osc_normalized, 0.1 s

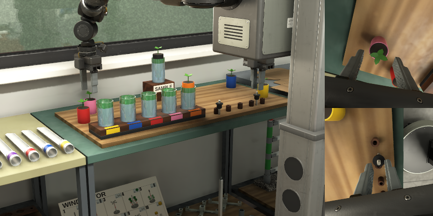R 377 -246 90, 0 0 -100, -100 -9 0, 22. L 654 309 108, 0 0 -100, -99 -13 0, 56. Base. Camera -857 985 518, 80 -52 -29, -55 -84 -1

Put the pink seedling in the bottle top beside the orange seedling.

[0.002, 0.001, -0.026, 0.000, 0.000, 0.000, 0.60, 0.000, -0.002, -0.060, 0.000, 0.000, 0.000, -0.01, 0.000, 0.000, 0.000]
